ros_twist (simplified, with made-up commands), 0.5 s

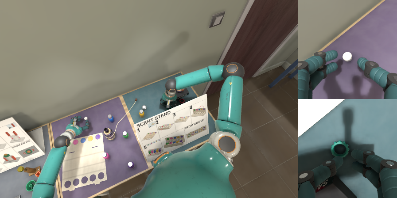R 449 -251 42, 2 2 -100, 65 76 3, 14, tips 0 -16 145, 12 15 146, -12 15 146. L 651 272 57, 61 -45 -65, -74 -62 -27, 33, tips 0 26 145, 12 -24 146, -12 -24 147. Base. Camera 81 98 1022, 42 -24 -87, -54 -84 -3

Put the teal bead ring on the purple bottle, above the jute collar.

right_twist: {linear: {x: -0.011, y: 0.008, z: -0.037}, angular: {x: 0.00, y: 0.00, z: 0.00}}
right_gripper: {position: 0.014}
right_thumb: {thumb_x: 0.000, thumb_y: 0.000, thumb_z: 0.000}
right_index: {index_x: 0.000, index_y: 0.000, index_z: 0.000}
right_middle: {middle_x: 0.000, middle_y: 0.000, middle_z: 0.000}
left_twist: {linear: {x: 0.000, y: 0.000, z: 0.000}, angular: {x: 0.00, y: 0.00, z: 0.00}}
left_gripper: {position: 0.033}
left_thumb: {thumb_x: 0.000, thumb_y: 0.000, thumb_z: 0.000}
left_index: {index_x: 0.000, index_y: 0.000, index_z: 0.000}
left_middle: {middle_x: 0.000, middle_y: 0.000, middle_z: 0.000}
cmd_vel: {linear: {x: 0.000, y: 0.000}, angular: {z: 0.000}}
